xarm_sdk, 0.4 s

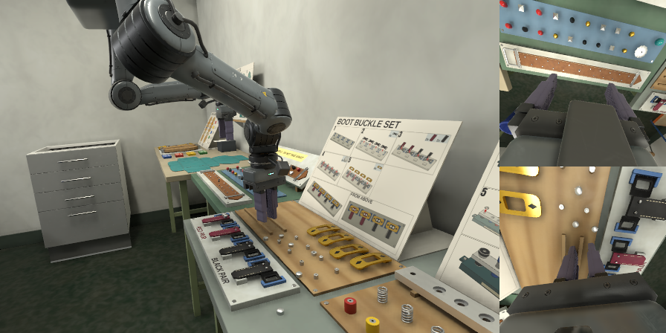R 296 -240 855, 0 0 -100, -95 -30 0, 21. L 351 303 1003, 0 0 -100, 0 -100 0, 94. Base. Camera 28 -943 1130, 31 93 -20, 94 -33 -7
right.set_servo_cartesian([296.3, -240.3, 854.7, -179.9, -0.1, -72.6])
right.set_gripper_position(193)
left.set_servo_cartesian([350.6, 303.0, 1002.7, 180.0, 0.0, 0.0])
left.set_gripper_position(850)
base.move(0.0, 0.0, 0.0)

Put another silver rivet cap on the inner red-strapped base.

right.set_servo_cartesian([312.3, -271.8, 842.1, -179.9, 0.0, -68.5])
left.set_servo_cartesian([350.5, 303.1, 1002.5, 180.0, 0.0, 0.0])
base.move(0.0, 0.1, 0.0)
